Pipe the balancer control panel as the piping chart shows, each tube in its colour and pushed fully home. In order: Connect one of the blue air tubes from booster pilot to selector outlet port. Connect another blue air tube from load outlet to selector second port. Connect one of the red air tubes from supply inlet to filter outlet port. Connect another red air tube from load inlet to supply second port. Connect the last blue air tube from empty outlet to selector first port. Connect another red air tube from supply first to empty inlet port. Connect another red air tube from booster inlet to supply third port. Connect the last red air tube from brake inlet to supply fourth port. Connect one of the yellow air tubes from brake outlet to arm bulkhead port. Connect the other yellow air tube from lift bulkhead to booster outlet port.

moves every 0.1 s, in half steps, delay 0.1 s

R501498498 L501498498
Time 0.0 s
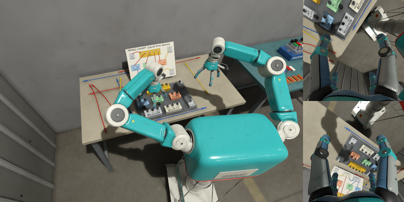C552 R589680442500600500400500491126t500427623i572500623m500572623r428500623e655640417 L506688405500600501600500509126t500573623i573500623m500427623r427500623e465649347

R499492497e501506507 L501494498
R499482497e499514518 L501482498e493500508
R501468498e498510524 L501468498e490496513
R501456498e495502520 L498456499e490484513
R501444498e489492515 L499444497e493474512
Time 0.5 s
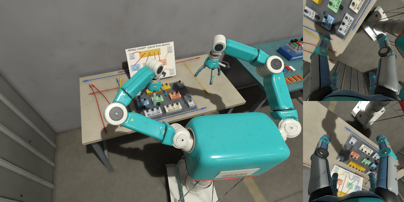C552 R589674442500600500400500491126t500427623i572500623m500572623r428500623e655641421 L506682406500600501600500509126t500573623i573500623m500427623r427500623e464647349

R501450498e491486511 L500448496e495472509
R499454497e493480508 L501454498e496470507
R499458497e494478506 L500458500e496468507
R500458500e494478506 L500458500e496468507
R500456500e494478506 L501456498e496468507
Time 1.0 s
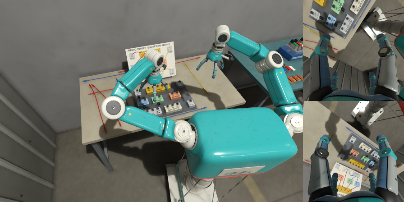C552 R589661442500600500400500491126t500427623i572500623m500572623r428500623e653636423 L506669405500600501600500509126t500573623i573500623m500427623r427500623e463638351

R501456498e494476506 L501456498e496468507
R501454498e493476505 L501454498e498468508
R499456497e493476505 L501456498e497472510
R499464497e498472503 L501462498e495474509
R500476500e504474505 L501476498e493482508
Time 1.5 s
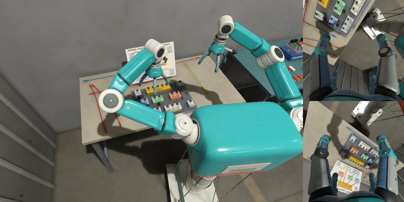C552 R589651442500600500400500491126t500427623i572500623m500572623r428500623e651629424 L506658405500600501600500509126t500573623i573500623m500427623r427500623e462630354

L501488498e495498509
R501496498
hold
hold
hold
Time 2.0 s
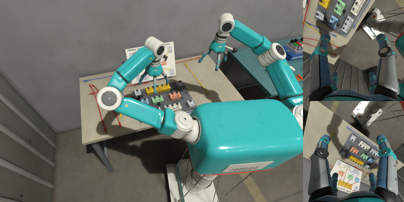C552 R589650442500600500400500491126t500427623i572500623m500572623r428500623e652628424 L506657405500600501600500509126t500573623i573500623m500427623r427500623e461630355

E497502
E479516
E450537
E423557
R501496498 E413565
E426555
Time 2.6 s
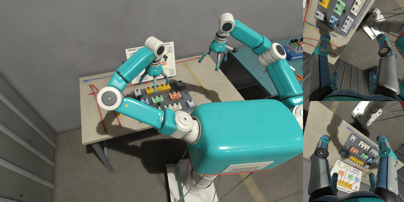C552 R589650442500600500400500491126t500427623i572500623m500572623r428500623e652627424 L506657405500600501600500509126t500573623i573500623m500427623r427500623e461630355

hold
hold
hold
hold
hold
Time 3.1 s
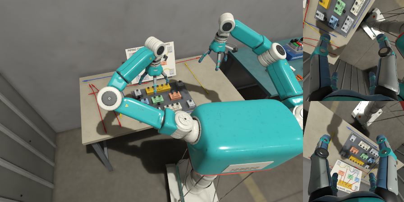C552 R589649442500600500400500491126t500427623i572500623m500572623r428500623e652627424 L506657405500600501600500509126t500573623i573500623m500427623r427500623e461630355

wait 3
L504498496500502498500
L511500495499504494500
L519504494495508488500
L529506493494512481500
L537506491494514475500
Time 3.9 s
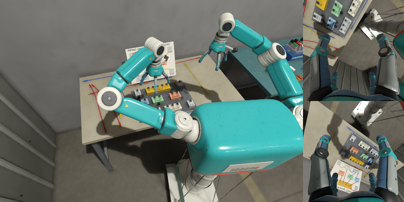C552 R589649442500600500400500491126t500427623i572500623m500572623r428500623e652627424 L509658405506600498600494504126t500573623i573500623m500427623r427500623e461631355

L547506488495516467500e499498490
L556504485493516461500e499496486
L564500484492516455500
L572494484493514449500
L576486487495508443500e497504488
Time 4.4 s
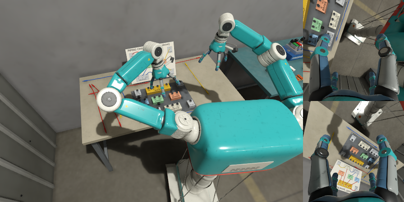C552 R589649442500600500400500491126t500427623i572500623m500572623r428500623e652627424 L525659401538592489592461491126t500573623i573500623m500427623r427500623e461631353

L579474491496502437500e497500484
L579464497496496435500e497502486
L572456509496488433500e497504486
L562450524496478433500e497506486
L549446539494468435500e497506486
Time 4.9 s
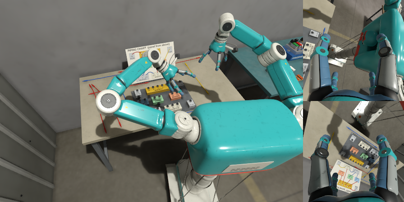C552 R589649442500600500400500491126t500427623i572500623m500572623r428500623e652627424 L546650401583555488555416496126t500573623i573500623m500427623r427500623e460632349

L531448555492458437500e497506484
L512458571489450443500e497506486
L490470585484440450500e497506484
L469488594478434460500e497504484
L449504596469430467500
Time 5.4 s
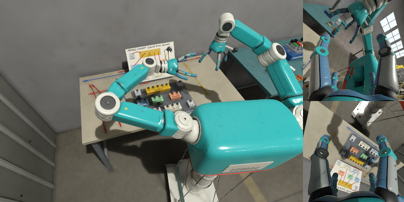C552 R589649442500600500400500491126t500427623i572500623m500572623r428500623e652627424 L550639421596507527502402519126t500573623i573500623m500427623r427500623e459633346

L435520595458428472500
L426530588450428473500
L421536575444432473500
L420542559438436472500
L424550541434442472500
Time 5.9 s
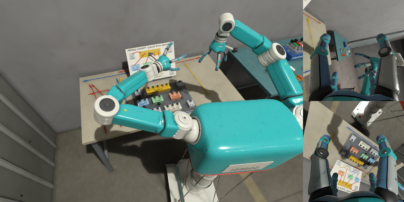C552 R589649442500600500400500491126t500427623i572500623m500572623r428500623e652627424 L531646446563511577457422546126t500573623i573500623m500427623r427500623e459634344

L430558520432446472500
L440568499432450474500
L451570482434456478500
L463568465433462482500
L474564451435468484500
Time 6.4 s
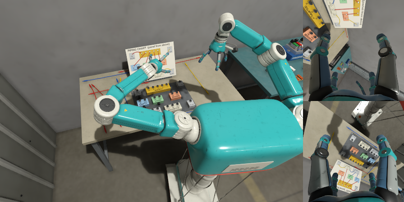C552 R589649442500600500400500491126t500427623i572500623m500572623r428500623e652627424 L514665448532551580420469552126t500573623i573500623m500427623r427500623e459634344

L485558442437472484500
L492548437441476487500
L498538436445482489500
L502530436451486489500
L506522438455490492500
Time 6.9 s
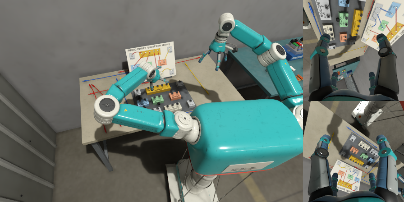C552 R589649442500600500400500491126t500427623i572500623m500572623r428500623e652627424 L511680431526584548408506539126t500573623i573500623m500427623r427500623e459633344

L505514442461492492500
L507508450468496493500
L506504458474496496500
L505500466478498498500
L504498478486500499500
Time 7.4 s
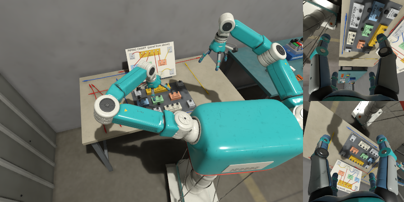C552 R589649442500600500400500491126t500427623i572500623m500572623r428500623e652627424 L513684417529593522407522529126t500573623i573500623m500427623r427500623e459633344

L501498488492500499500
hold
L500498498
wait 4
L500496498
hold
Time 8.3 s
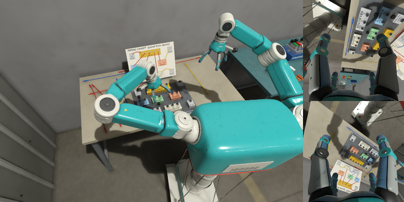C552 R589649442500600500400500491126t500427623i572500623m500572623r428500623e652627424 L513684415529594517407524528126t500573623i573500623m500427623r427500623e459633345

L500496498
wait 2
R511524493500494500500t500506500i494500500m500494500r506500500e525506508 L495496493502500498500t500494500i494500500m500506500r506500500
R523556488500486500500t500512500i488500500m500488500r512500500e551510515 L489498489502500496500t500488500i488500500m500512500r512500500
R536584483500478500500t500511500i489500500m500489500r511500500e571510516 L487498487503500494500t500489500i488500500m500512500r512500500
R542600480500474500500t500509499i490500499m500490499r510500499e573524519 L485498487505500494500t500491500i489500500m500511500r511500500
R544608480500474500500t500506500i490500500m500490500r510500500e568546520 L481498484505500494500t500494500i489500500m500511500r511500500
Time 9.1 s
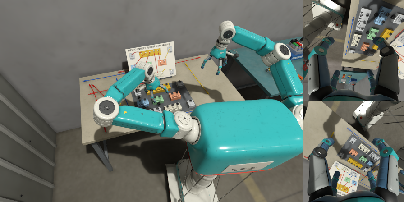C552 R595663440500600501402500479108t500439623i561500624m500561624r439500624e665630428 L511684413532593519408526528108t500561623i561500624m500439624r439500623e459633339

R544608480500474500500t500505500i489500500m500489500r511500500e560562520 L479498484503500494500t500495500i489500500m500511500r511500500
R544608480498472500500t500505500i488500500m500488500r512500500e559564515 L479496484505498494500t500495500i489500500m500511500r511500500
R544608480498472500500t500506500i489500500m500489500r511500500 L481496484505498494500t500494500i489500500m500511500r511500500
R544608478500474500500t500508500i489500500m500489500r511500500 L482498482503500492500t500492500i489500500m500511500r511500500
R544608480500474500500t500508500i488500500m500488500r512500500 L481498484503500494500t500491500i489500500m500511500r511500500
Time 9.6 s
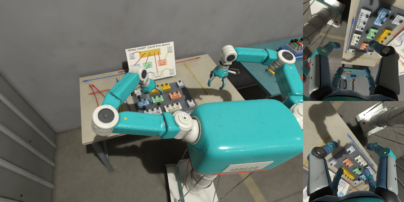C552 R607694435500600500411500455083t500448623i545500623m500545623r455500623e679647432 L505684410537590522409530529083t500552624i545500624m500455624r455500624e460634329

R544608482500474500500t500509500i488500500m500488500r512500500 L481498486505500494500t500491500i488500500m500512500r512500500
R544608480500472500500t500508500i488500500m500488500r512500500e547576494 L481498486505500494500t500492500i488500500m500512500r512500500
R544608480500472500500t500512500i494500500m500494500r506500500 L479498484505500494500t500489500i494500500m500506500r506500500
R544608480500474500500t500512500i494500500m500494500r506500500 L480498482505500494500t500488500i494500500m500506500r506500500
R544608480500474500500t500512500 L481498484503500494500t500487500
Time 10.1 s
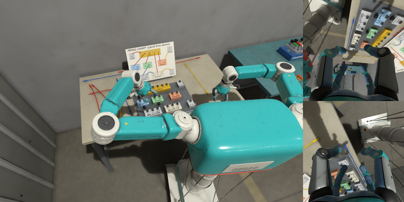C552 R618724429500600500425500434054t500463623i530500624m500530623r470500623e691666430 L500684406542587525411534530054t500537624i530500624m500470624r470500624e462633321

R542604480500474500500t500504499i491500498m500491498r509500498 L481498486503500494500t500493498i487500496m500513496r513500496
R534582485500480500500t500512496i479500492m500479492r521500492 L485498489503500494500t500496499i498500499m500502499r502500499
R523556488502486500500t500504499i495500498m500495498r505500498 L491498491502500496500i501500500m500499500r499500500
R513528493502492500500t500501501i506500502m500506502r494500502 L495498493
hold
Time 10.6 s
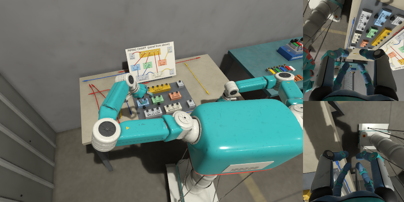C552 R627746425500600500438500421027t500476621i517500620m500517620r483500620e698676426 L496684403546585527413538531039t500527623i525500623m500475623r475500622e463634317

hold
hold
hold
hold
R500494498
hold
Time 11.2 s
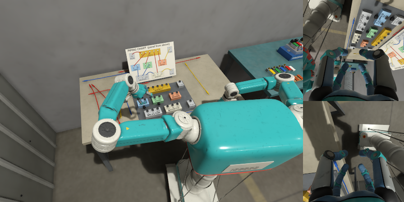C552 R627746425500600500439500421039t500473623i526500623m500526623r474500623e698676426 L496684403546585527413537531040t500527623i526500623m500474623r474500623e463634317

R500496500
hold
hold
B501500501
B506500511
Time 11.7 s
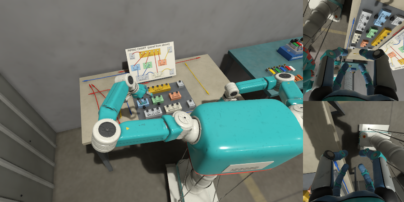C552 R627746426500600500438500421039t500473623i526500623m500526623r474500623e698676426 L496684403546585527413537531040t500527623i526500623m500474623r474500623e463634317

B515500528
R498500502 L498500502 B524501545
R496500503 B529501555
B527501553
B521503539
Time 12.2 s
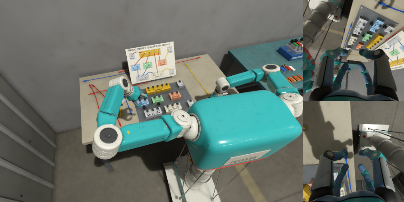C552 R612746440500600500451500413039t500473623i526500623m500526623r474500623e682676452 L486684398541585534409538517040t500527623i526500623m500474623r474500623e467634307

B512505514
R503496497 L501496498
R503496497 L503496497
hold
hold
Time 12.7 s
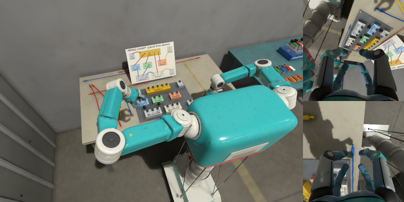C552 R610746443500600500454500411039t500473623i526500623m500526623r474500623e679676457 L485684398540585535408537515040t500527623i526500623m500474623r474500623e468634307

hold
hold
hold
hold
hold
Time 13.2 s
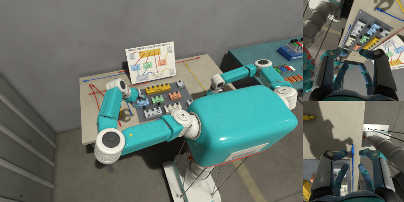C552 R610746443500600500454500411039t500473623i526500623m500526623r474500623e679676457 L485684398540585535408537515040t500527623i526500623m500474623r474500623e468634307

R496514499t500503500i497500500m500497500r503500500 B500500500
R490530497t500504499i494500498m500494498r506500498
R487546496t500512495i483500493m500483493r517500493
R486554498500502500500t500504499i495500498m500495498r505500498
R488560497t500498501i504500502m500504502r496500502
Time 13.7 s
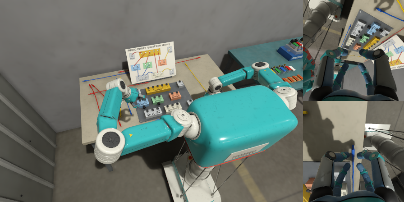C552 R607755443500600500453500412020t500482620i515500619m500515619r485500619e676682456 L485684398540585535408537515040t500527623i526500623m500474623r474500623e468634307

R492556498
R496540499
R498520499
R501506498
hold
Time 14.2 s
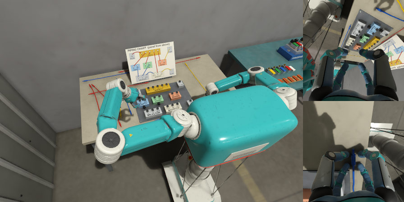C552 R606765443500600500453500412033t500477623i523500623m500523623r477500623e674688454 L485684398540585535408537515040t500527623i526500623m500474623r474500623e468634307

hold
hold
R500498500t500504500i495500500m500495500r505500500
hold
Rt500504500i495500500m500495500r505500500
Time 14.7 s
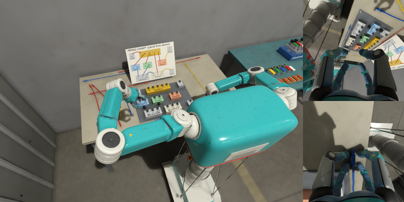C552 R606765443500600500453500412027t500480623i520500623m500520623r480500623e674688454 L485684398540585535408537515040t500527623i526500623m500474623r474500623e468634307

Rt500504500i495500500m500495500r505500500
Rt500504500i495500500m500495500r505500500
Rt500504501i495500500m500495500r505500500
Rt500504501i495500500m500495500r505500500
Rt500505500i494500500m500494500r506500500
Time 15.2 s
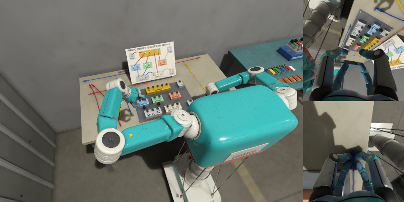C552 R606765443500600500453500412016t500485624i515500624m500515624r485500624e674688454 L485684398540585535408537515040t500527623i526500623m500474623r474500623e468634307

Rt500506497i491500496m500491496r509500496
Rt500516490i476500484m500476484r524500484
Rt500524482i465500470m500465470r535500470
Rt500524481i465500467m500464467r536500467
Rm500465467
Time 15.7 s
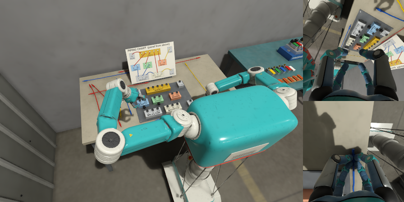C552 R606765443500600500453500412009t500489622i511500623m500512623r488500623e674688454 L485684398540585535408537515040t500527623i526500623m500474623r474500623e468634307

hold
hold
hold
hold
hold
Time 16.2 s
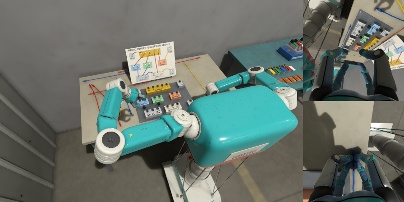C552 R606765443500600500453500412009t500489621i511500623m500512623r488500623e674688454 L485684398540585535408537515040t500527623i526500623m500474623r474500623e468634307

hold
hold
hold
hold
R508498500
